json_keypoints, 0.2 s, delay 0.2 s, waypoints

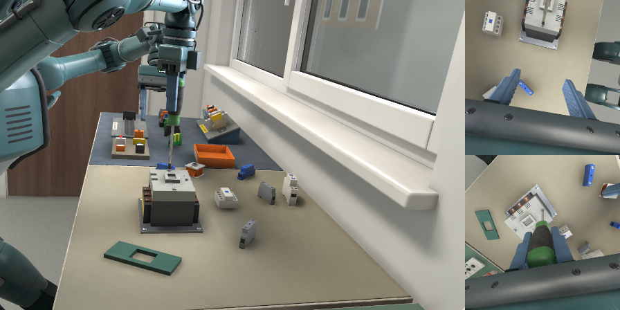R 411 14 235, 1 0 -100, 32 95 0, 29. L 385 144 175, 3 -46 -89, -100 -8 1, 68. Base. Camera 377 -850 402, 19 94 -29, 98 -16 12
{"right": {"points": [410.6, 13.4, 354.9, 403.6, -9.5, 234.8, 419.3, 36.6, 235.0]}, "left": {"points": [380.6, 199.6, 281.0, 340.6, 140.5, 174.9, 428.5, 147.7, 174.4]}, "base": [0.0, 0.0, 0.000]}

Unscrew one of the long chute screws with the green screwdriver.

{"right": {"points": [411.3, 12.7, 350.8, 417.3, 5.2, 230.8, 405.9, 21.6, 230.8]}, "left": {"points": [381.2, 198.9, 281.1, 341.2, 139.8, 175.1, 429.1, 147.0, 174.6]}, "base": [0.1, 0.1, 0.000]}
